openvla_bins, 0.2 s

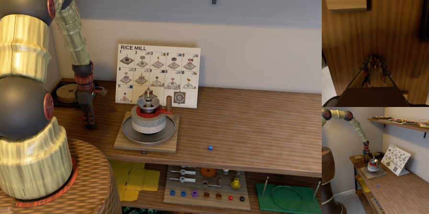R -321 68 1392, -1 84 54, 12 -53 84, 18. Base. Camera 840, 1 -84 -54

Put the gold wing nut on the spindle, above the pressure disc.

129 106 113 128 128 128 1 128 128 128
